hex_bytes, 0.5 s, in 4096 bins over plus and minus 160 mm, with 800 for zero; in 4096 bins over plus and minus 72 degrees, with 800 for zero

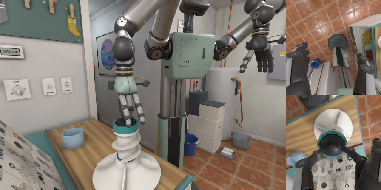R -66 174 476, 0 100 0, 44 0 -90, 42, tips 0 -31 145, 23 98 133, 0 29 147, -23 96 134. L 530 13 652, 0 100 0, -96 0 -29, 126, tips 0 76 145, 23 -74 147, 0 -74 147, -23 -74 147. Base. Camera 425, 0 20 98, 100 1 0

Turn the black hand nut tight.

8067F97FB7FC7FE167AC580080080080080D7F48008008008008207E88037FC801800800800000800800800800800800800800800800800800800800800
